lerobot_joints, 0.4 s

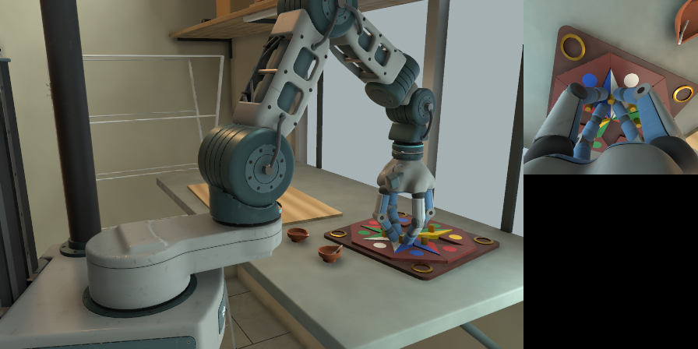R joints -19 -8 23 109 0 48 -69, 550 224 39, 1 0 -100, -11 99 0, 20, tips 0 -20 158, 19 0 158, 0 19 158, -20 0 157. Torso joints 585. Base. Camera 175 -570 368, 10 97 -23, 99 -11 -2
{"j1.pos": -19.5, "j2.pos": -7.5, "j3.pos": 23.0, "j4.pos": 108.8, "j5.pos": 0.3, "j6.pos": 48.0, "j7.pos": -69.5, "grip.pos": 13, "thumb_x.pos": 0.0, "thumb_y.pos": -19.8, "thumb_z.pos": 157.5, "index_x.pos": 19.2, "index_y.pos": 0.0, "index_z.pos": 157.7, "middle_x.pos": 0.0, "middle_y.pos": 19.3, "middle_z.pos": 157.9, "ring_x.pos": -19.8, "ring_y.pos": 0.0, "ring_z.pos": 157.1, "t1.pos": 585.1, "forward.pos": 0.0, "left.pos": 0.0, "turn_left.pos": 0.0}

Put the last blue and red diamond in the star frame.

{"j1.pos": -19.5, "j2.pos": -7.6, "j3.pos": 21.9, "j4.pos": 108.6, "j5.pos": 0.3, "j6.pos": 49.3, "j7.pos": -69.4, "grip.pos": 15, "thumb_x.pos": 0.0, "thumb_y.pos": -21.6, "thumb_z.pos": 157.6, "index_x.pos": 21.4, "index_y.pos": 0.0, "index_z.pos": 157.8, "middle_x.pos": 0.0, "middle_y.pos": 21.5, "middle_z.pos": 158.0, "ring_x.pos": -20.7, "ring_y.pos": 0.0, "ring_z.pos": 157.2, "t1.pos": 585.2, "forward.pos": 0.0, "left.pos": 0.0, "turn_left.pos": 0.0}
